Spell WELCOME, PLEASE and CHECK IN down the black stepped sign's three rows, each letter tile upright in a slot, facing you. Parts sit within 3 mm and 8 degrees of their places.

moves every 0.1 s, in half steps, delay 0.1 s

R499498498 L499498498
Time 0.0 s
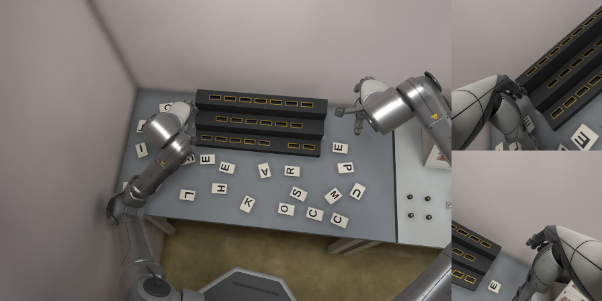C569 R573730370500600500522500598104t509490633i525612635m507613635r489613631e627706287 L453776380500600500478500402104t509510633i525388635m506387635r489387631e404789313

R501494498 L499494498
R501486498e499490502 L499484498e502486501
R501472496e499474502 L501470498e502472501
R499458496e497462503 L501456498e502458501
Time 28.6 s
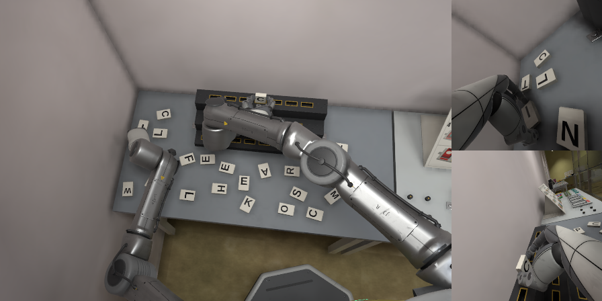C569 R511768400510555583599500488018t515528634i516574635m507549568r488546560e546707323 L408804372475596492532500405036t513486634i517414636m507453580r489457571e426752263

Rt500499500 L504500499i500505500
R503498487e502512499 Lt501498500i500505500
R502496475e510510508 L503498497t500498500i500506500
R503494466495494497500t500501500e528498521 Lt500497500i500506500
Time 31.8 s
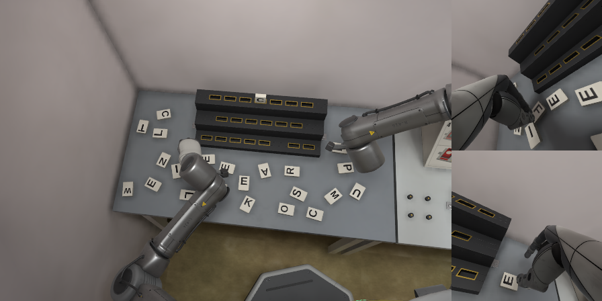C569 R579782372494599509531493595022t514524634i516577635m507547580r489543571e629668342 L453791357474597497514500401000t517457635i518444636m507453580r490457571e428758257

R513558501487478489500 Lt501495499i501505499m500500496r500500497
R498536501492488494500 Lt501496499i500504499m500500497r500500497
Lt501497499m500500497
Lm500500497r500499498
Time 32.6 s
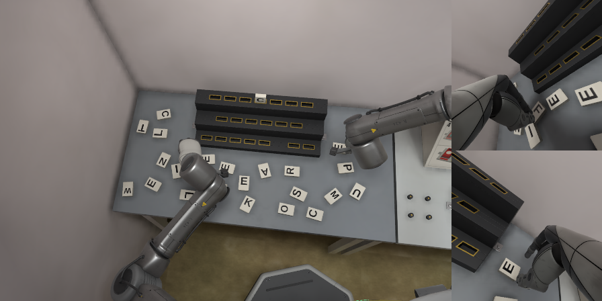C569 R582792371500600500517500599022t514524634i516577635m507547580r489543571e629672343 L453791357474597497514500401000t517458635i519446635m507453573r490456565e428758256

R499500502 Li500499500m500500503r500500503
Lt501495499i500500499
hold
Lt501496499i500499500m500500501
R501498498
R495504497t500498500i500502500 Lm500500501
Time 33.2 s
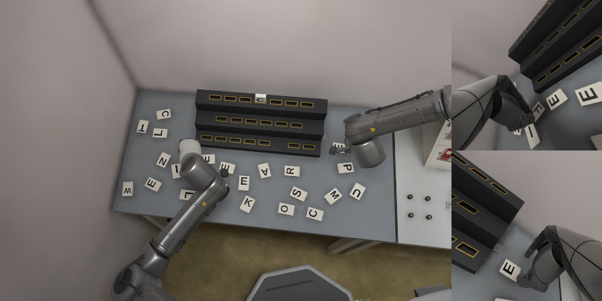C569 R581792372500600500517500598022t514524634i516577635m507547580r489543571e629672343 L453791357474597497514500401000t517459635i519446635m507453576r489456568e428758257

R483522498
R473538501500498500500 Lt501497498r500501501
R476546502 Li500498500m500500501
R484544500e470540510 Lt501496499i500499500
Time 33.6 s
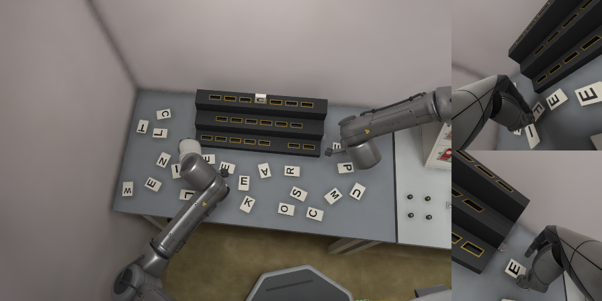C569 R578796372500600500517500599025t514522634i516579636m507547580r489543571e626676345 L453791357474597497514500401000t517459635i519446635m507453577r490456569e428758257

R493536498 Lt501494499i500500499m500500499r500500499
R498522499 Lm500500498r500499498
R501510498 Lt501495499i500499500m500500497
R501502498 Lt501497498i500498500m500500499
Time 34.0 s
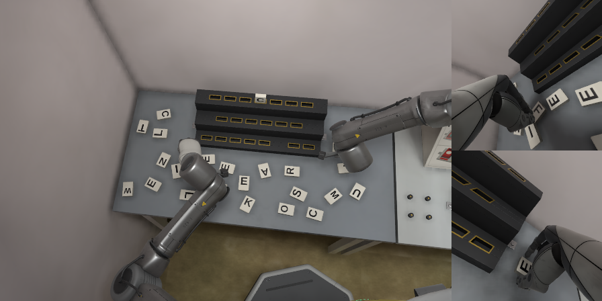C569 R576804373500600500516500599025t514522634i516579636m507547580r489543571e621683346 L453791357474597497514500401000t517459634i519447635m507453577r489456568e428758256

hold
Lm500500501
Lt501495499i500499500m499500500
Rt501503500i500497500 L497490497499498502500
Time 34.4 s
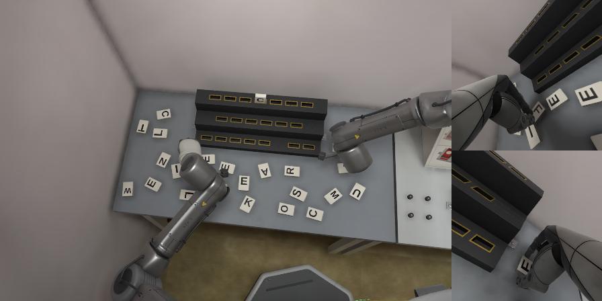C569 R576805373500600500516500599025t514522634i516579636m507547580r489543571e621683346 L453791357474597497514500401000t517459634i519447635m507453576r489456567e428758256

R501500498t501506500i500495500 L485470491497490511500t500499500i499495501m500500501r500500501
Ri500495500 L463454485493484520500t499505500i499488502m500500503r500501503
R502502499t501505500i500495500 L431458475490480525500t499508499i499484501m500500505r500501504
Rt501504500i500494500 L403470463490478525500t499507500i498486501
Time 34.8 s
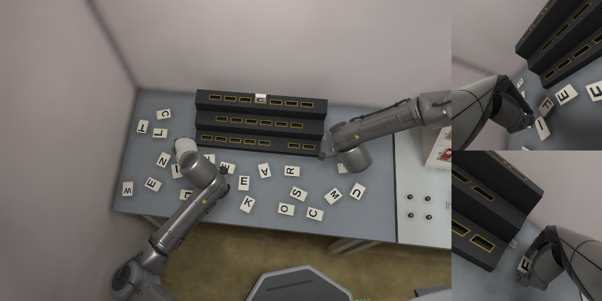C569 R576805373500600500516500599018t515527634i516576636m507547580r489543571e621683346 L448785355466594491522499402000t517461634i519443636m507453578r490456569e427756259

Rt500505499i500495499 L389484457490480525500i499493499m500500502
R501500496t501512497i502488497m500500497r500501498 L385496458492482523500t500501500i499498499e463470470
Rt502519494i503481494r500500497 L385508458492482523500t500499500e465472470
R501498498t502519494i503480494m500500496r500500497 L390516459492482523500i499500500e474478472
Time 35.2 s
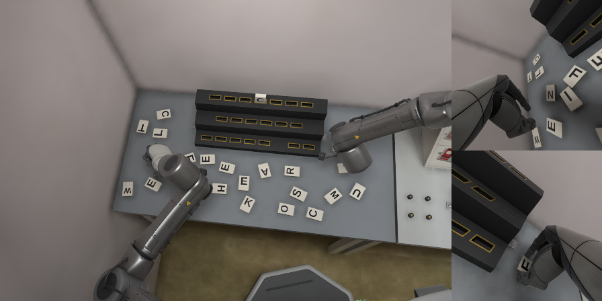C569 R576805373500600500516500599016t515528634i517574635m507547578r489544570e621684346 L424782346453586480535498407008t516467634i517433636m507453580r490457571e420750254

R502494499t502520494i503480494m500500497r500500497 L399524462492482525500t500499500e486488479
R502488499502506501500t501520494i502480494m500500497r500500497 L415530469492482525500t500499500e496496493
R502472499509520504500t501520494m500500497r500500497 L440538476492482523500
R499448498519536508500t502520495m500500497r500501497 L467534486493484520500
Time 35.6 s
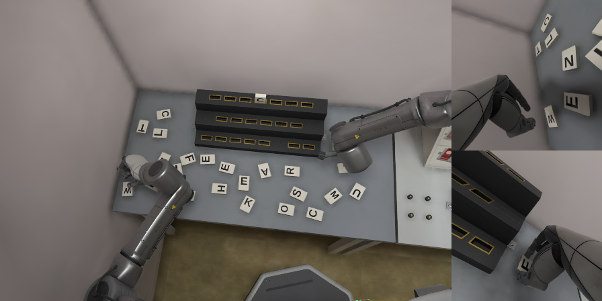C569 R576803373500600501520499598015t515529634i517573635m507547574r489544566e621683346 L403788339443576468548499412007t516466634i517432636m507453580r490457571e416747248

R493416498530550511500t501520494m500500497r500501497 L488520493t500499501
R485394498537558513500t501520494m500500497r500501497
R475382500541558516500t501520494m500500497r500501497e459468501 L501498498501500502500t500499500
R466384505546556517500t501520494m500501497
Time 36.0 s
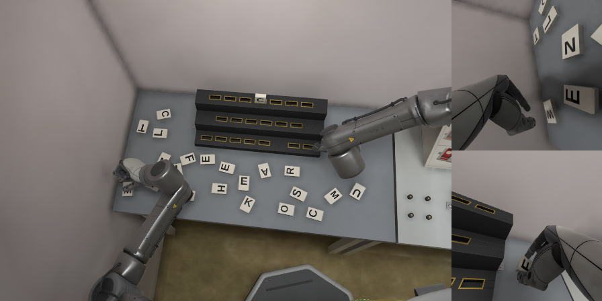C569 R573785374495597524553483583015t515529634i516573635m507547571r489545562e620679346 L400792337440571463553500415006t516465635i517433636m507453580r490457571e418749250

R460392513551552520500t501520494r500501498
R456408522554550523500t501520494r500501499e426496501
R452426531556546525500t501520494m500501499e398492496 L504498499
R450444536559542526500t501520494e377490489
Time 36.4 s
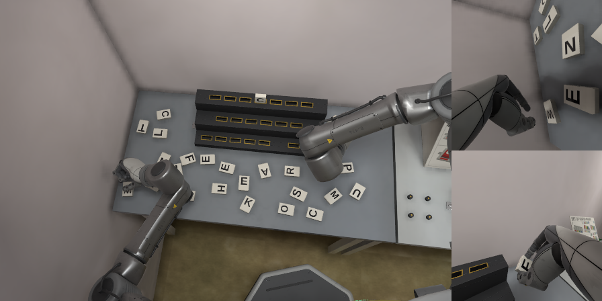C569 R565764379496582558582470549016t515529634i516573635m507548568r489546560e608674346 L400792337440571463553501415005t516464634i517433636m507453580r490457571e418749250

R449464540563538527500t501520494e367502481
R451486542563534529500t501520494e372528478
R457508540564530531500t501520494e382556475
R464524536566524530500t501520494e403582476
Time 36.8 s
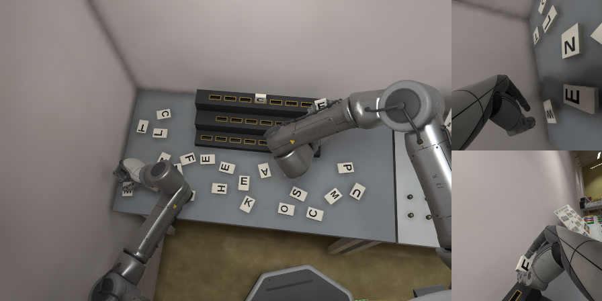C569 R554757389502549587596475512016t515529634i516573635m507549568r489546560e583675343 L400792337440571463553501415005t516464634i517433636m507453580r490457571e418749250

R472534528563520529500t501520494
R480538520555514527500t501520494
R490534511543510522500t501520494
R497524503533506514500t501520494
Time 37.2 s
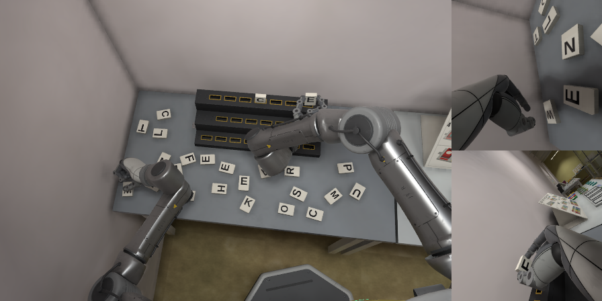C569 R548762395509510599599494492016t515529634i516573635m507549568r489546560e568693338 L400792337440571463553501415005t516464634i517433636m507453580r490457571e418749250

R502512499517502508500t500520494
R503502497505500503500t500520494
Rt500520494
Rt500520494
Rt500520494
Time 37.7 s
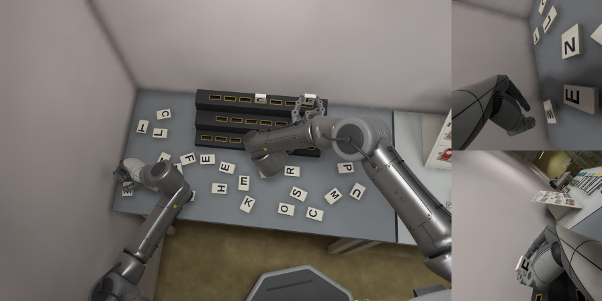C569 R548764396511500599599500489016t515529634i516573635m507549568r489546560e565700337 L400792337440571463553501415005t516464634i517433636m507453580r490457571e418749250

Rt500520494
Rt500520494
R504498499t500520494 L502498499
Rt500520494
Rt500520494
Rt500520494
Rt500520494 L503498497
R501504498t500520494 L503510497501502502500
R501510498t500520494 L503528495503504503500
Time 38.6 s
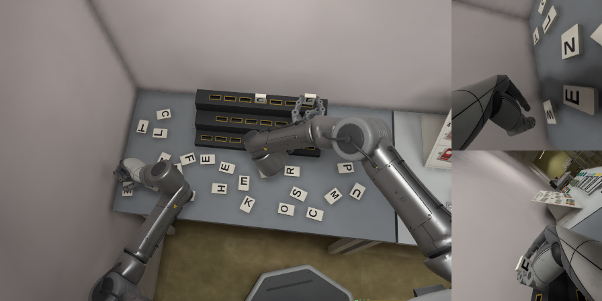C569 R548764396511500599599500489016t515529634i516573635m507549568r489546560e565700337 L400792337440571463553501415005t516464634i517433636m507453580r490457571e418749250

R501512498498500499500t500520494 L503538495505506503500
R501508498t500520494i504480494 L501540496505504503500
R501508498t499520494 L501532498
R504508499t499520494 L503524497502502499500
